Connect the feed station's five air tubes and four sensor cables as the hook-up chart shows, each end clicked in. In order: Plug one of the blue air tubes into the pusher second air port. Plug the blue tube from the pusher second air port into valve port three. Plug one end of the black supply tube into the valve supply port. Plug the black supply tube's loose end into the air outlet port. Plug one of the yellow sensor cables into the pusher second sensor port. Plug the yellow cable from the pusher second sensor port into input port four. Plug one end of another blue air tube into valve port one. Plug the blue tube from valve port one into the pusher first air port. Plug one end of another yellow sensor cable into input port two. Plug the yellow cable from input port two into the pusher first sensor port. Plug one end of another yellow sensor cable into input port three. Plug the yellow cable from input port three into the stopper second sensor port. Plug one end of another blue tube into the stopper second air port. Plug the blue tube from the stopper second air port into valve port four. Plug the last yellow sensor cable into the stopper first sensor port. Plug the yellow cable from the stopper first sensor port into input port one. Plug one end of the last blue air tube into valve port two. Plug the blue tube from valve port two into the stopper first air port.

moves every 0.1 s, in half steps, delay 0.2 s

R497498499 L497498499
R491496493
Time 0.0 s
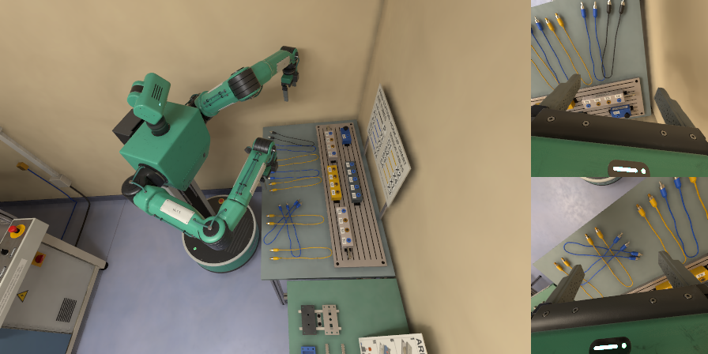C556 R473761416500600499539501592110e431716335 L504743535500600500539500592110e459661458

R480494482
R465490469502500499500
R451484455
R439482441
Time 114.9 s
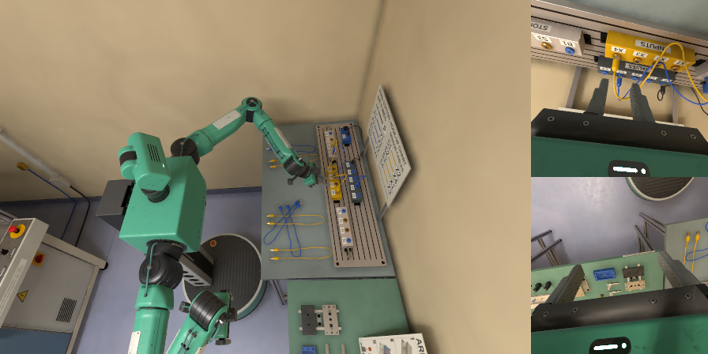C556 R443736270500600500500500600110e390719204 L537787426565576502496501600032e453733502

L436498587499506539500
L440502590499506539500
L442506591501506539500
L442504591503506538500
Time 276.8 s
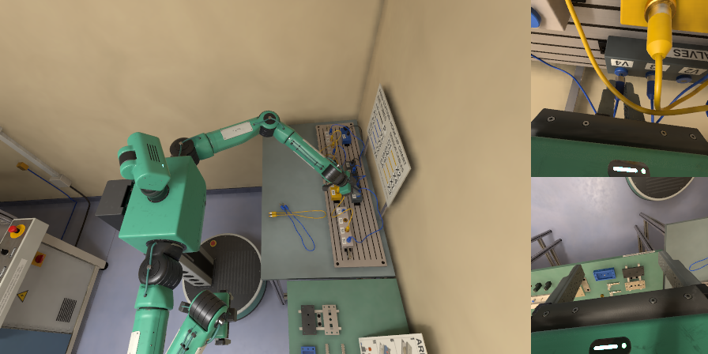C556 R443736270500600500500500600110e390718204 L580806418566575493511500599013e474732474

L497522503
L499526503500500504500
L499530503
L498528501
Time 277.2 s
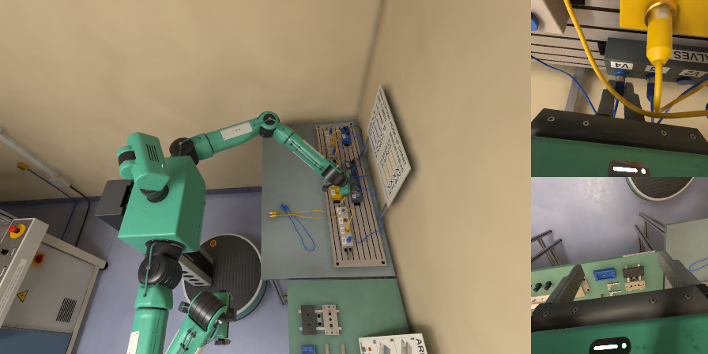C556 R443736270500600500500500600110e390718204 L580807418567574493511500599013e474733473

L496532502
L496536502
L501502502500500500500
L499500503500500504500
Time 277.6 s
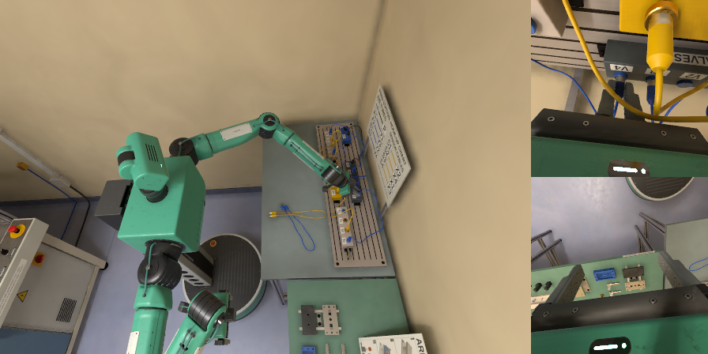C556 R443736270500600500500500600110e390718204 L580808418567574493510500599013e474734473

hold
hold
hold
L498500501
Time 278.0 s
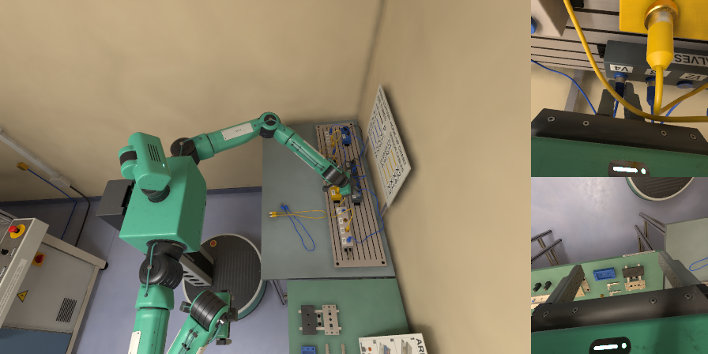C556 R444736270500600500500500600110e390719204 L580808418566575492511501599013e474734473

hold
L496498502501500502500
L496494502
hold
L496498502
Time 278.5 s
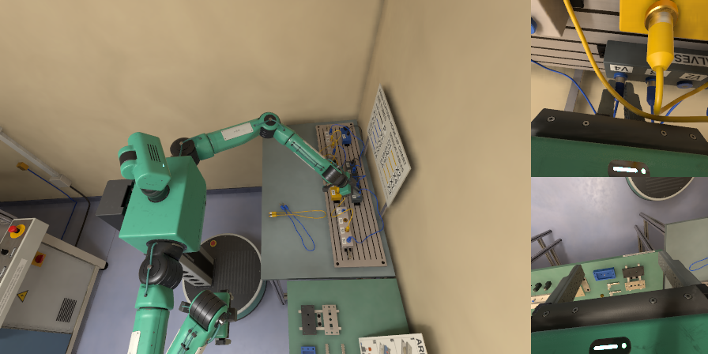C556 R443736270500600500500500600110e390718204 L580808418565575493511500599013e474734473

hold
hold
hold
L496498502500500500519
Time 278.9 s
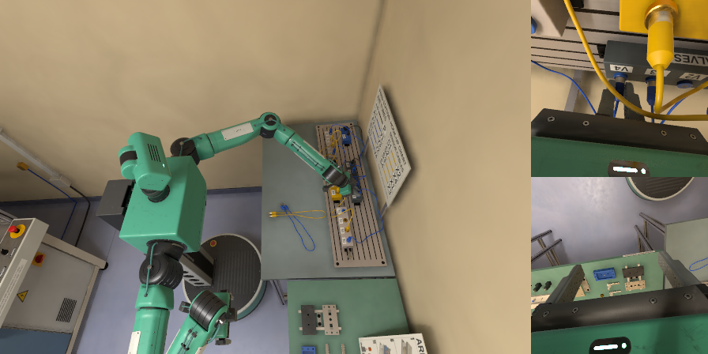C556 R443736270500600500500500600110e390718204 L580808418565575493511500599013e474734473

L494496502
L486488502501500502500
L476474504
L463458505501500502500
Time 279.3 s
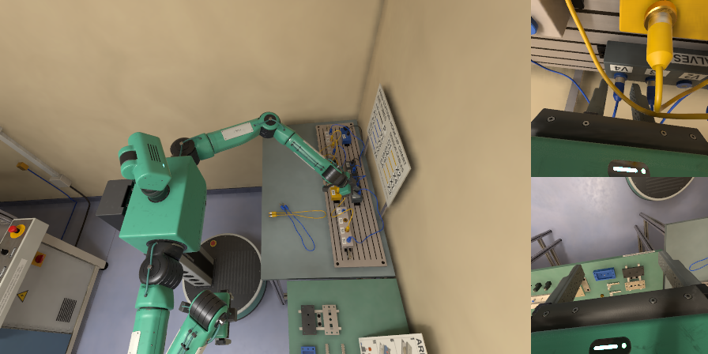C556 R443736270500600500500500600110e390718204 L580808418565576493510500599032e474733473

L451444507500500506500e487458531
L442432507500498511500
L433424506502498516500
L423430502504498524500
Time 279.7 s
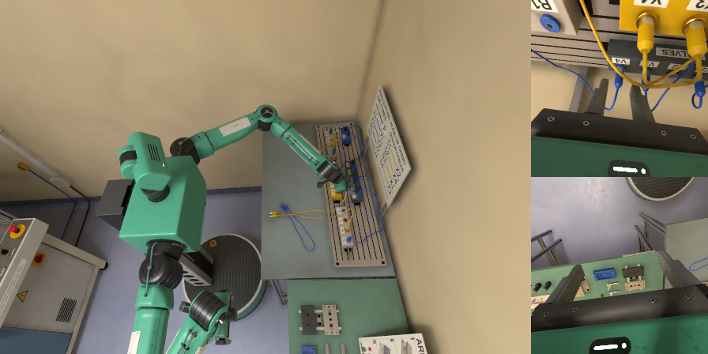C556 R443736270500600500500500600110e390718204 L572799419563578494510500599032e471728479

L414442497502498532500
L409466490502498536500e492460508
L410484485503496538500
L413498482503496540500
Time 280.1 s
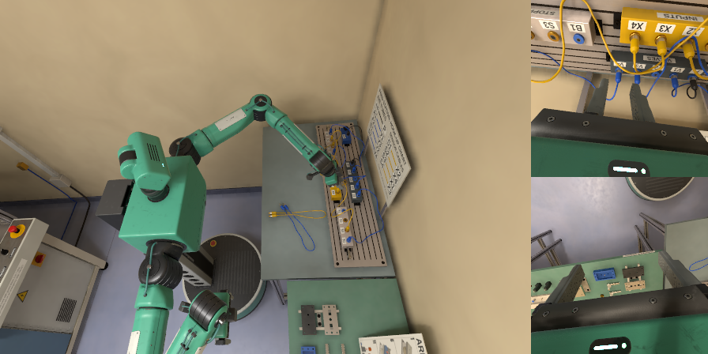C556 R443736270500600500500500600110e390718204 L555785418548588496509500600032e467717486

L413502482503496540500
L413504482503496538500
L412504480501494539500e508494488
L410506481502494540500
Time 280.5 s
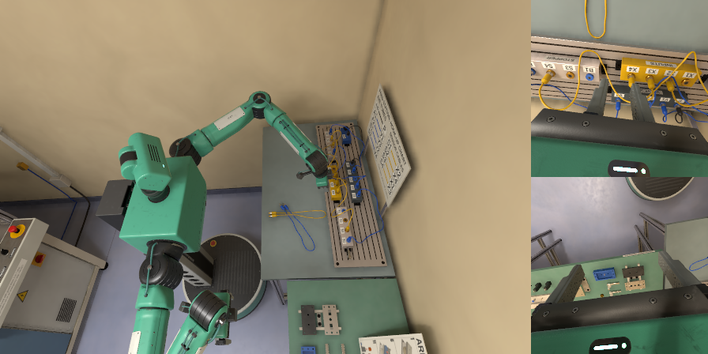C556 R443736270500600500500500600110e390719204 L537785414522598499506500600032e467713486

L412506480502496540500
L411508478501496539500
L412510480501496539500e510514487
L412520480499496539500e510520487
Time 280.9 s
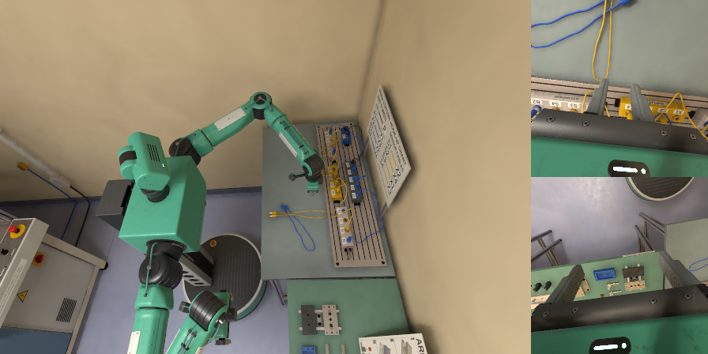C556 R443736270500600500500500600110e390718204 L519786410495600500503500600032e468713484

L412528480499494539500e510528487
L412538480499494539500e511534485
L413542482499496539500
L413546482498496538500
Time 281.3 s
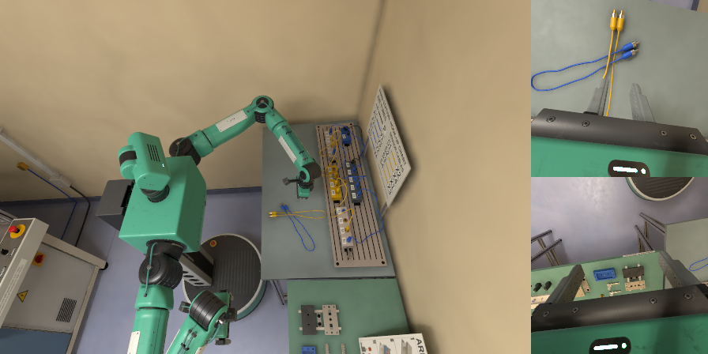C556 R443736270500600500500500600110e390718204 L500791406467594500499500600032e469717482

L413550482500496537500
L417554482499496535500
L424556484498496531500
L443556489497496525500e501550487
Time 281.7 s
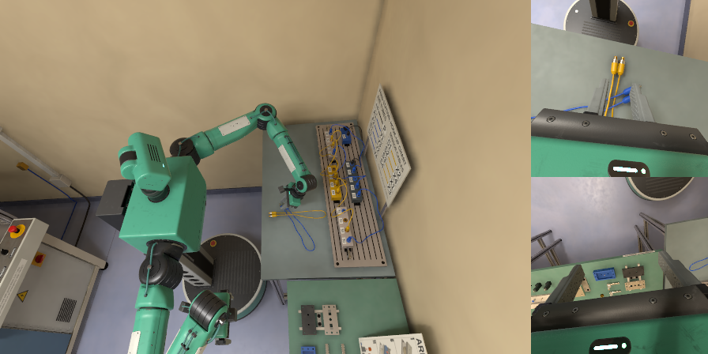C556 R443736270500600500500500600110e390719204 L480803401440580498496500600032e471730480

L463552494498498516500e501540487
L480542498499498509500e502528488
L487532499
L494516500
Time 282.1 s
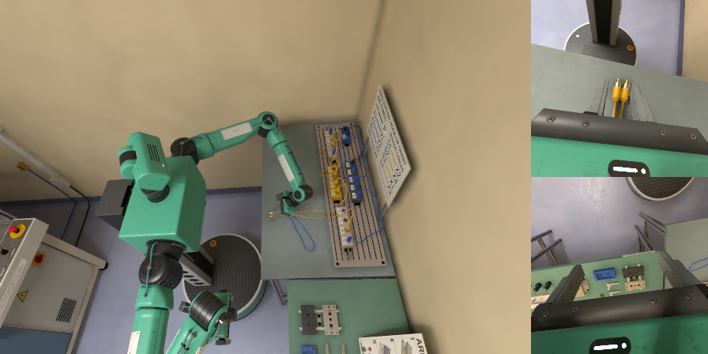C556 R443736270500600500500500600110e390718204 L472813399430572496495500600032e471737478

hold
hold
L510500502500500500487
L519504505500500500479
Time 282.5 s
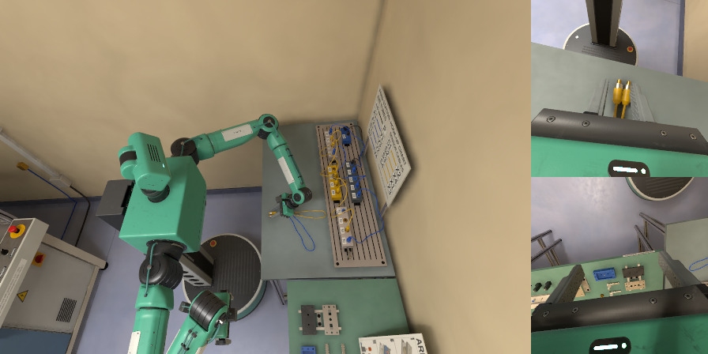C556 R443736270500600500500500600110e390719204 L471816399430571496494500600032e471740477

L521508504500498500500
L518508506
L510508504
L505508502
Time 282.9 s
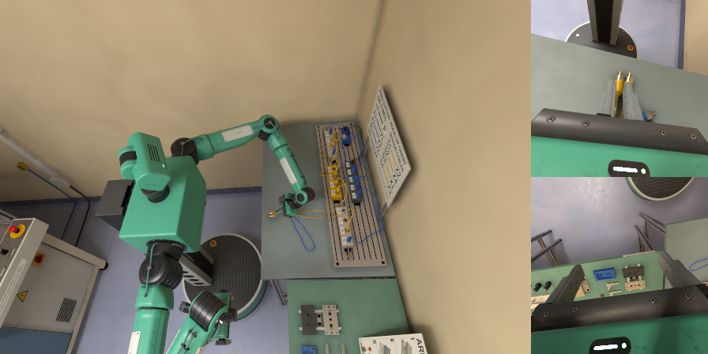C556 R443736270500600500500500600110e390719204 L475818399429571495493500600011e471741475

L501510502
L501514502500500500503
L499516503
L499516503499500498507
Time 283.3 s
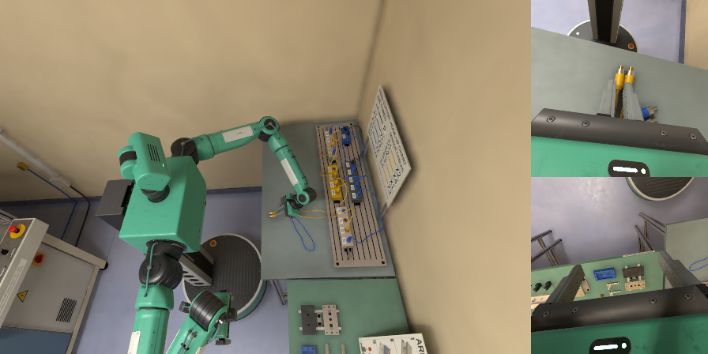C556 R443736270500600500500500600110e390719204 L476820399430571495493500600011e472741475

hold
L498502501500500500515
hold
L496500502500500500513
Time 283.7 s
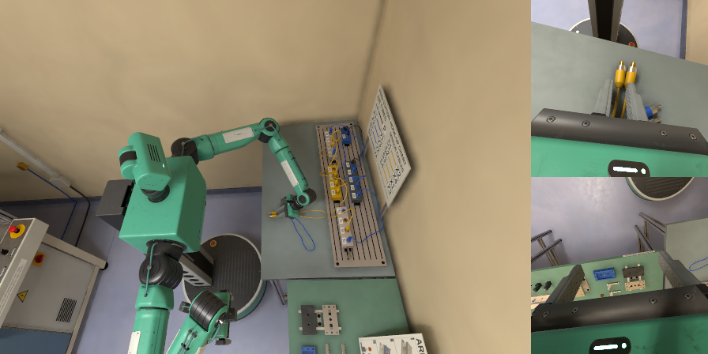C556 R443736270500600500500500600110e390719204 L476823400430571495493500600030e471743474

hold
hold
hold
hold
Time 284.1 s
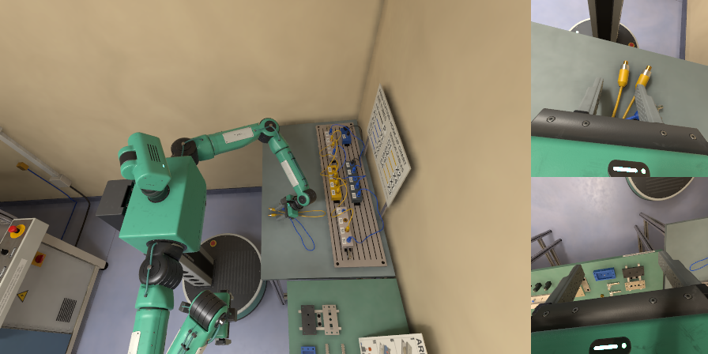C556 R443736270500600500500500600110e390719204 L476823399430571495493500600047e471743474

hold
hold
hold
hold
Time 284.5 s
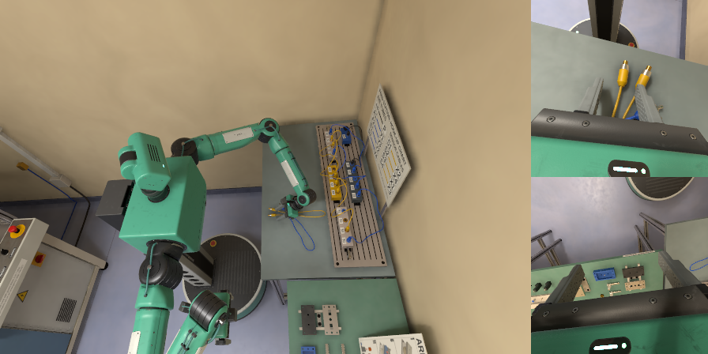C556 R443736270500600500500500600110e390719204 L476823399430571495493500600047e471743474

hold
hold
hold
hold
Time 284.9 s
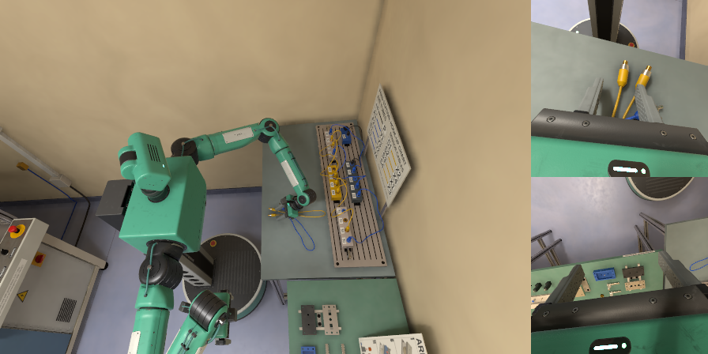C556 R443736270500600500500500600110e390719204 L476823399430571495493500600047e471743474

hold
hold
hold
hold
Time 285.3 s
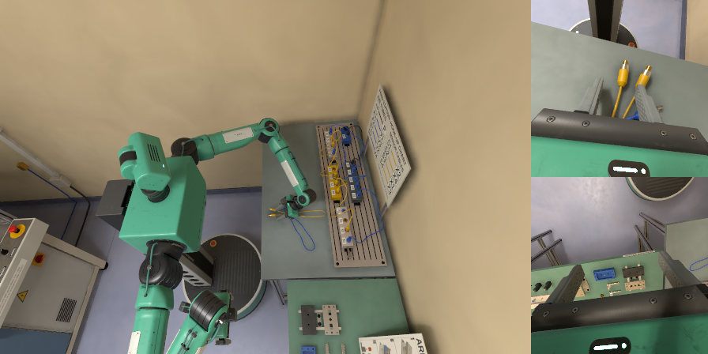C556 R443736270500600500500500600110e390719204 L476823399430571495493500600047e471743474

hold
hold
L496486502498500501492
L492474501498502501482
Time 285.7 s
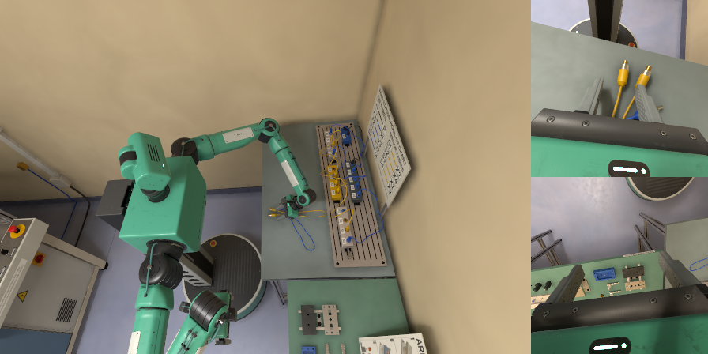C556 R443736270500600500500500600110e390719204 L476823399430571495493500600047e471743474

L481478501500504500500
L473492503500506500496e501490502
L475506502
L481514501500504500500
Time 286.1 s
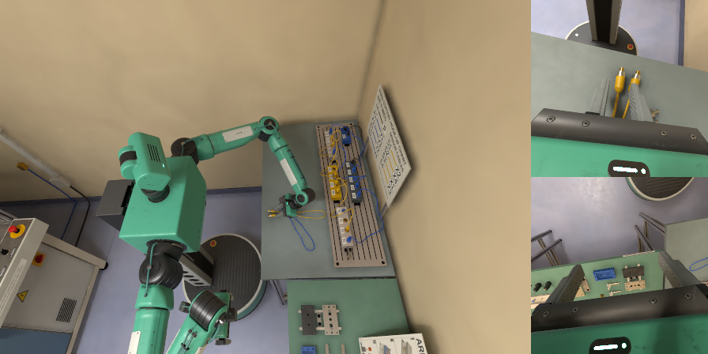C556 R443736270500600500500500600110e390719204 L474819399429571496495500600025e471742475

L487520501
L494520502
L495522504499500498475
hold
